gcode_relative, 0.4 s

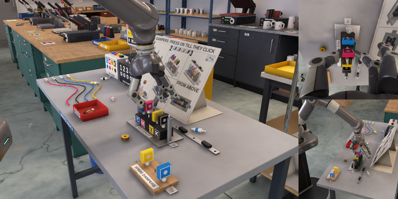R 574 282 980, 5 2 -100, 91 41 5, 28, tips 0 -27 175, 30 94 176, 0 25 177, -30 103 173. Camera 463 -561 1332, 12 92 -37, 99 -14 -2

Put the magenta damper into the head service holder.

G91 G1 X-1.0 Y-0.6 Z-10.5 A0.0 B0.0 C0.0 S13.8
